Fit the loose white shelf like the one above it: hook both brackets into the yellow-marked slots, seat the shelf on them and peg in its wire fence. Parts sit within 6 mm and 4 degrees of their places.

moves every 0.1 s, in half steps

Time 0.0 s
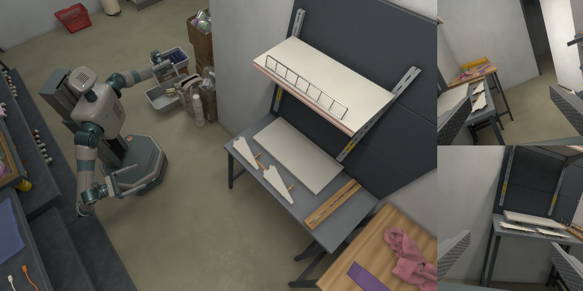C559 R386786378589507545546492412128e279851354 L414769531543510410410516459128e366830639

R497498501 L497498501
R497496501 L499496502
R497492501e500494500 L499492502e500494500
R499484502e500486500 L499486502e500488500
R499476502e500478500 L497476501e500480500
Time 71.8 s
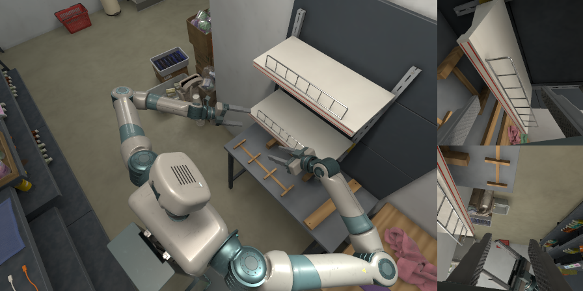C559 R556735379449561561423498437060e616714259 L528740434594534508534406503100e382702437

done
